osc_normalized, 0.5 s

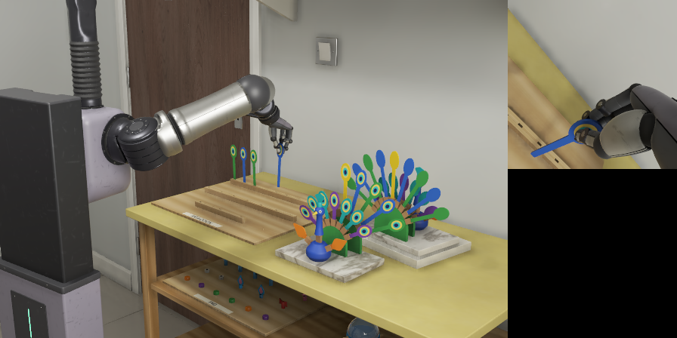R 644 -144 168, 2 -3 -100, 98 -18 3, 0, tips 13 35 104, 19 44 106, 5 43 105, -9 34 50. Base. Camera -975 -1233 660, 78 57 -27, 59 -81 -1

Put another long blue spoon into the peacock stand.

[-0.424, -0.534, 0.239, -0.104, -0.014, 0.017, 1.00, 0.000, 0.000, 0.000, 0.000, 0.000, 0.000, 0.000, 0.000, 0.000, 0.000, 0.011, -0.017, 0.000, 0.000, 0.000]
